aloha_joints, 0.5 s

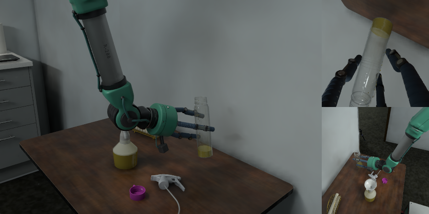R joints 7 28 45 92 7 -56 -74, 880 -135 907, 92 -22 -32, -22 37 -90, 69. Torso joints 148. Camera 173 -747 1308, 61 72 -34, 77 -64 1
[0.122, 0.482, 0.785, 1.609, 0.124, -0.984, -1.295, 0.54, 0.148]

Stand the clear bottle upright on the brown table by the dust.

[0.156, 0.608, 0.756, 1.468, 0.025, -0.932, -1.055, 0.50, 0.148]
